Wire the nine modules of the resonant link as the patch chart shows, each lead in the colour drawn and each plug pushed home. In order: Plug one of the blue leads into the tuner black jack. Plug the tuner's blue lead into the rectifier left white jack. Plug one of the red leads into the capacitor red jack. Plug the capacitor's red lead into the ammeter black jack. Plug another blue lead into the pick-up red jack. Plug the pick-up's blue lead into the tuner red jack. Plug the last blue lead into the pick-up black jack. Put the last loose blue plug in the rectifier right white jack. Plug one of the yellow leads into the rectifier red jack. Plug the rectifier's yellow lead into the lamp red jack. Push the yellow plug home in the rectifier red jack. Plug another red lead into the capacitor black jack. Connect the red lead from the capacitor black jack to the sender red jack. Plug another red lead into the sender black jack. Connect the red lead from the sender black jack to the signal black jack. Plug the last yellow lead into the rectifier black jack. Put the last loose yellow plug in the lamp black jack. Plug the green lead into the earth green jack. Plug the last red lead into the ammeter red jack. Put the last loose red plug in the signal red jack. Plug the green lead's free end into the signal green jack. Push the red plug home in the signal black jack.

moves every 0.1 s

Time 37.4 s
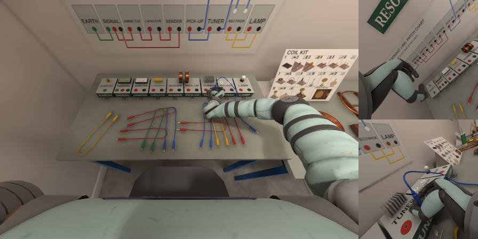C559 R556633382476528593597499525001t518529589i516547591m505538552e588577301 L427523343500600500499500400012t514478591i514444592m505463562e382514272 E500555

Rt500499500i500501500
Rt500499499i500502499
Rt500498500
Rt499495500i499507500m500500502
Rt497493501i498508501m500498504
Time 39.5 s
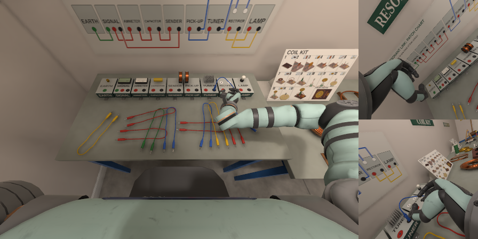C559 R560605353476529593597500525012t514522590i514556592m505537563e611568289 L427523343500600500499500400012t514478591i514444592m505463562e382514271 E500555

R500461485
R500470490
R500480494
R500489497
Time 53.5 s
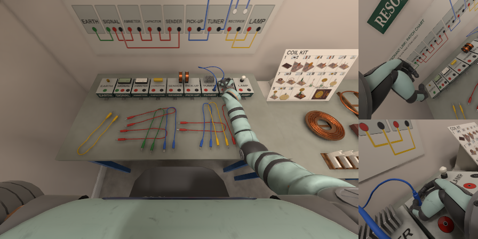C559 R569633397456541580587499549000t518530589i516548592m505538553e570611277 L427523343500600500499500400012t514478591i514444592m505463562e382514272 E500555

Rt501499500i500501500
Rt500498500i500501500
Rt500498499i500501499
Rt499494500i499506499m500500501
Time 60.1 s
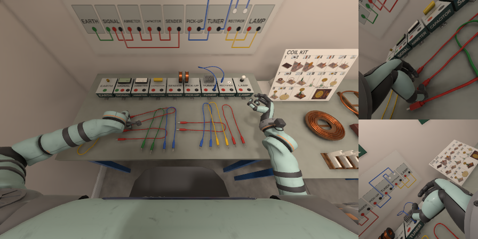C559 R577595331437501578578500563011t514523591i514557591m505536562e591616212 L438640327500600500532500405012t514478591i514444592m505463562e382585266 E500555

L500515499
L501510499
L501506499
L500503499
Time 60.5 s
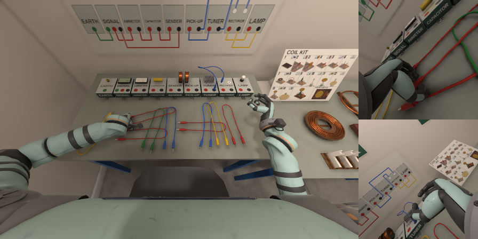C559 R577595331437501578578500563011t514523591i514557591m505536562e591616212 L438645327500600500532500405012t514478591i514444591m505463562e383588265 E500555

hold
hold
Lt500497500i500502500
Lt500495500i500505500
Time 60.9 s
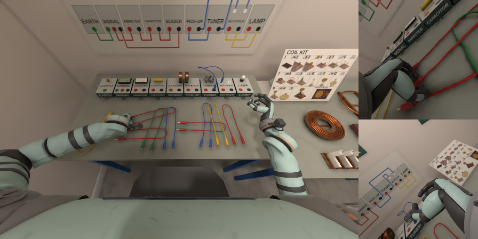C559 R577595331437501578578500563011t514523591i514557591m505536562e591616212 L438646327500600500532500405010t514477591i514445591m505463562e383588265 E500555

hold
Li500504501
Li500504501
Lt500498500i500504501
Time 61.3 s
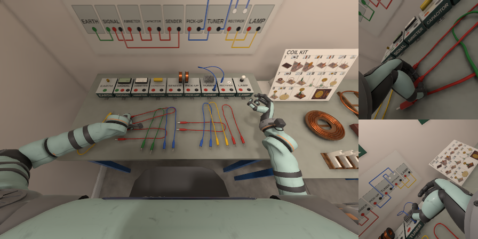C559 R577595331437501578578500563011t514523591i514557591m505536562e591616213 L438646327500600500532500405004t514473591i515450591m505463562e383588265 E500555

Lt500498500i500505500
Lt500499500i500503500
Lt501493496i501508496m500500499
Lt502484491i503515490m500500497
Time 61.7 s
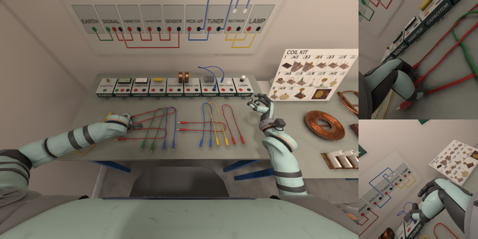C559 R577595331437501578578500563011t514523591i514557591m505536562e591616212 L438646327500600500532500405001t514472590i515453591m505464562e383588265 E500555

Lt504478486i505520485
Lt503479487m500500497
Li504519487m500500497
hold
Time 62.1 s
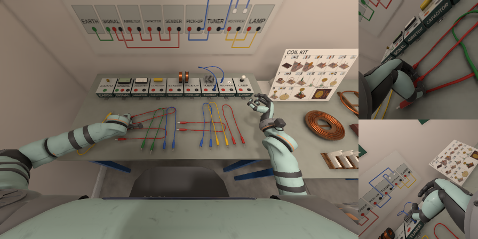C559 R577595331437501578578500563011t514523591i514557591m505536562e591616212 L438646327500600500532500405000t514470589i516454591m505463558e383588265 E500555

Lm500500497
Li504520485
hold
Lt504479487m500500498
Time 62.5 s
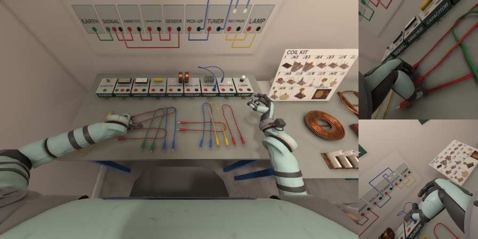C559 R577595331437501578578500563011t514523591i514557591m505536562e591616212 L438646327500600500532500405000t514470590i516454591m505463555e383588265 E500555

L500499499
hold
Li504520485m500499499
hold
L500497499
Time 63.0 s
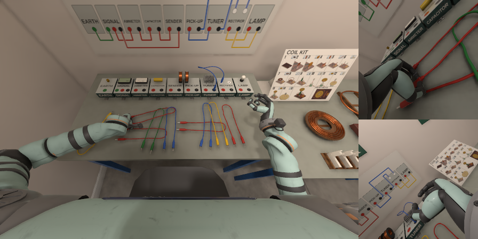C559 R577595331437501578578500563011t514523591i514557591m505536562e591616212 L438646327500600500532500405000t514470590i516454591m505463553e383588265 E500555

L500493499
L500485499
L501475500e495487505
L504467501501501498500
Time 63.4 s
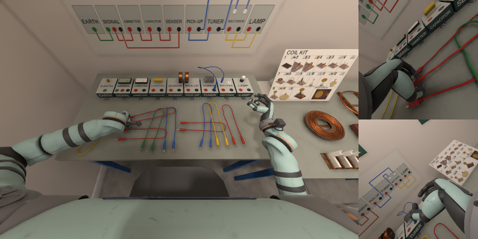C559 R577596331437501578578500563011t514523591i514557591m505536562e591616212 L438638327500600500532500405000t514470590i516454591m505462553e382585266 E500555

L510462503502501494500
L517460505503500490500
L524458507504500487500
L528457509504501485500
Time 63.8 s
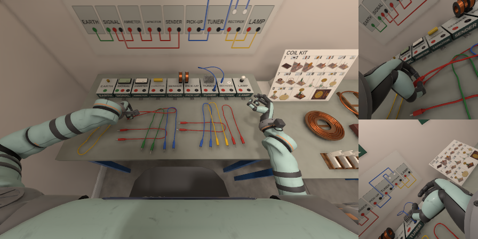C559 R577596332437501578578500563011t514523591i514557591m505536562e591616212 L447621330517598505531500405000t514470590i516454591m505462553e381580270 E500555

L529456509505501484500
L529456509505501484500
L530457509505501484500
L530457509505501484500
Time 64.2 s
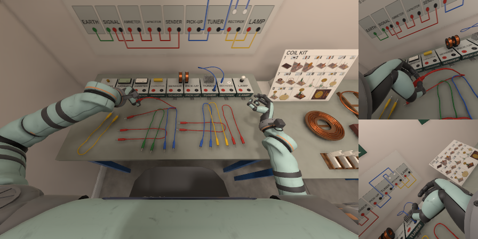C559 R577596331437501578578500563011t514523591i514557591m505536562e591616212 L461602335540591511530499405000t514470590i516454591m505462553e384578276 E500555

L529457509505501484500
L528457509506501484500
L526456508506501484500
L523454507505501484500
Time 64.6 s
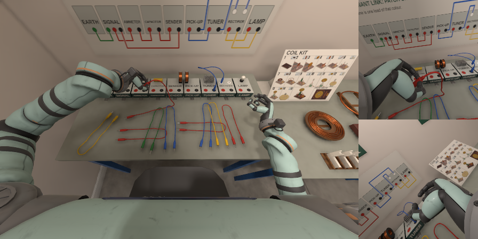C559 R577596331437501578578500563011t514523591i514557591m505536562e591616212 L474582339560578517528499404000t514470590i516454591m505462553e388576283 E500555

L517451505505501483500
L512449503505500483500
L510449502506500484500
L509448502506501484500
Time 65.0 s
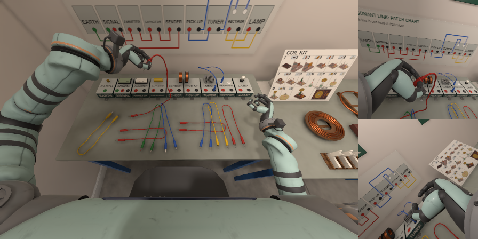C559 R577596331437501578578500563011t514523591i514557591m505536562e591616212 L480560341578559522527499404000t514470590i516454591m505462553e391572289 E500555

L509448502505501484500
L510448502505501484500
L510448502506501483500
L510449502506501483500
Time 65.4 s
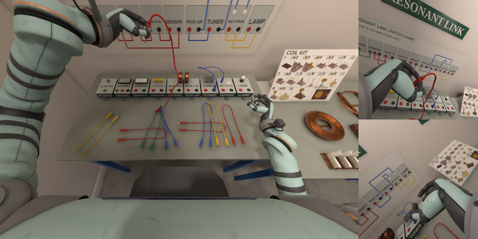C559 R577596331437501578578500563011t514523591i514557591m505536562e591616212 L485537342590537524526499403000t514470590i516454591m505462553e395568294 E500555

L509451502505501485500
L508456502504500486500
L506468501504500489500
L504480500503500494500
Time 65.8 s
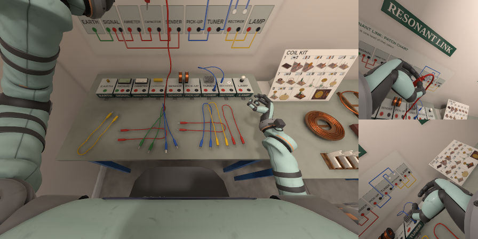C559 R577596331437501578578500563011t514523591i514557591m505536562e591616212 L488520343595519524525500403000t514470590i516454591m505462553e401564299 E500555

L501490499501500497500
hold
hold
hold
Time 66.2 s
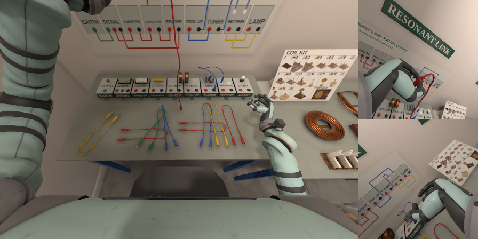C559 R577596331437501578578500563011t514523591i514557591m505536562e591616212 L488518344595517524525500403000t514470590i516454591m505462553e402564300 E500555

hold
hold
hold
hold
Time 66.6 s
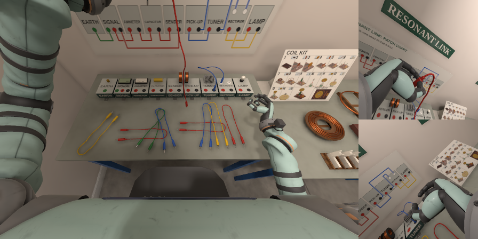C559 R577596331437501578578500563011t514523591i514557591m505536562e591616212 L488518344595517524525500403000t514470590i516454591m505462553e402564300 E500555

hold
hold
hold
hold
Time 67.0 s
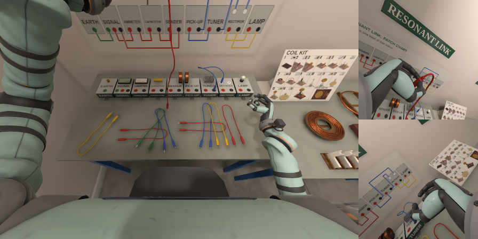C559 R577596331437501578578500563011t514523591i514557591m505536562e591616212 L488518344595517524525500403000t514470590i516454591m505462553e402564300 E500555

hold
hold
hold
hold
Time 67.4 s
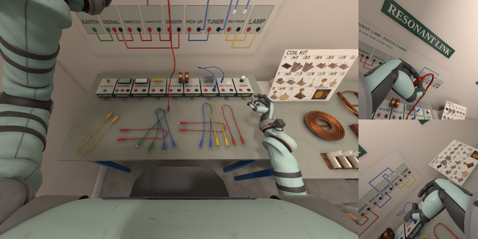C559 R577596331437501578578500563011t514523591i514557591m505536562e591616212 L488518344595517524525500403000t514470590i516454591m505462553e402564300 E500555

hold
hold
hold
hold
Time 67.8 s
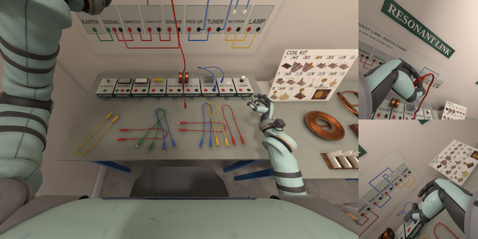C559 R577596331437501578578500563011t514523591i514557591m505536562e591616212 L488518344595517524525500403000t514470590i516454591m505462553e402564300 E500555

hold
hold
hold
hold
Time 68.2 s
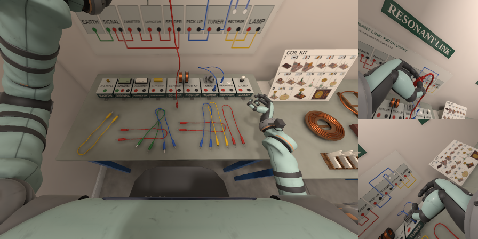C559 R577596331437501578578500563011t514523591i514557591m505536562e591616212 L488518344595517524525500403000t514470590i516454591m505462553e402564300 E500555

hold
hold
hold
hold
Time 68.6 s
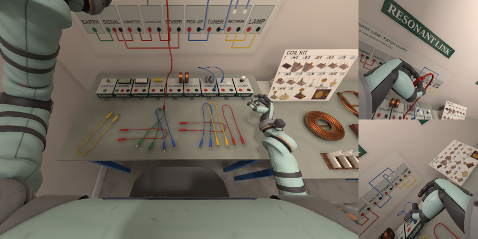C559 R577596331437501578578500563011t514523591i514557591m505536562e591616212 L488518344595517524525500403000t514470590i516454591m505462553e402564300 E500555

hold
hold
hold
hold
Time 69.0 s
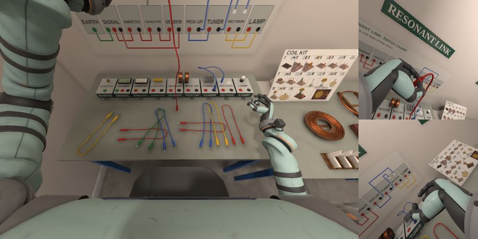C559 R577596331437501578578500563011t514523591i514557591m505536562e591616212 L488518344595517524525500403000t514470590i516454591m505462553e402564300 E500555

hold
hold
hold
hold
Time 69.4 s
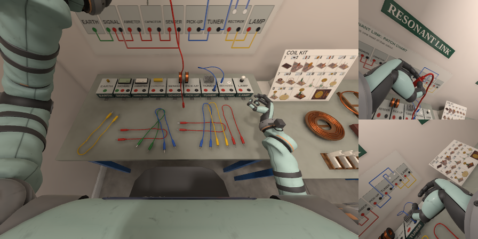C559 R577596331437501578578500563011t514523591i514557591m505536562e591616212 L488518344595517524525500403000t514470590i516454591m505462553e402564300 E500555

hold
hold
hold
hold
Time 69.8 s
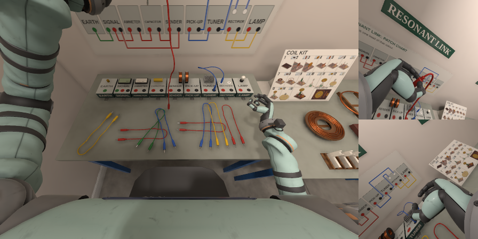C559 R577596331437501578578500563011t514523591i514557591m505536562e591616212 L488518344595517524525500403000t514470590i516454591m505462553e402564300 E500555

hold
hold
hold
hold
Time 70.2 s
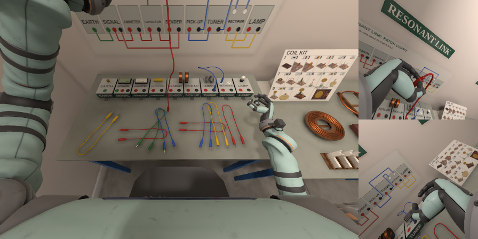C559 R577596331437501578578500563011t514523591i514557591m505536562e591616212 L488518344595517524525500403000t514470590i516454591m505462553e402564300 E500555

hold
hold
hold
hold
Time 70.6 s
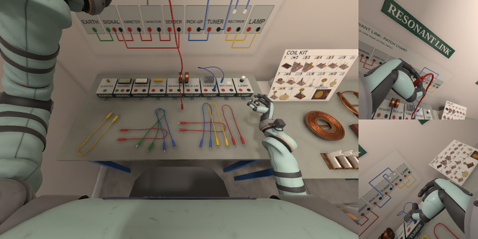C559 R577596331437501578578500563011t514523591i514557591m505536562e591616212 L488518344595517524525500403000t514470590i516454591m505462553e402564300 E500555

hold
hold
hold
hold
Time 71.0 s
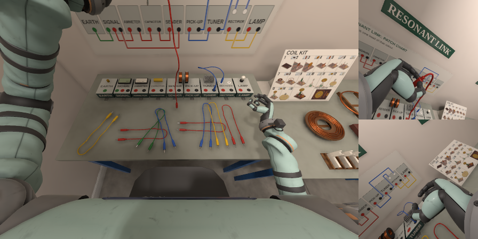C559 R577596331437501578578500563011t514523591i514557591m505536562e591616212 L488518344595517524525500403000t514470590i516454591m505462553e402564300 E500555

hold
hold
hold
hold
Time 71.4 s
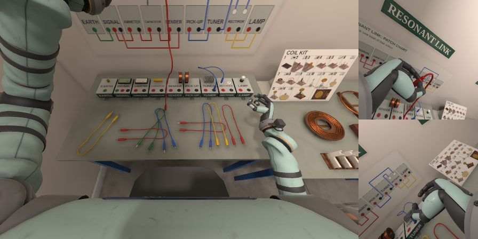C559 R577596331437501578578500563011t514523591i514557591m505536562e591616212 L488518344595517524525500403000t514470590i516454591m505462553e402564300 E500555

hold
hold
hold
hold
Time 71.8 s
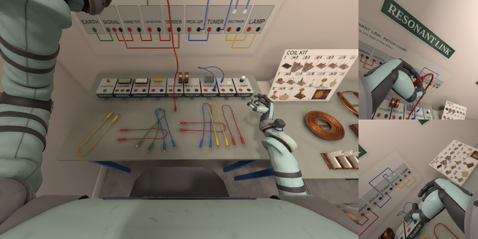C559 R577596331437501578578500563011t514523591i514557591m505536562e591616212 L488518344595517524525500403000t514470590i516454591m505462553e402564300 E500555

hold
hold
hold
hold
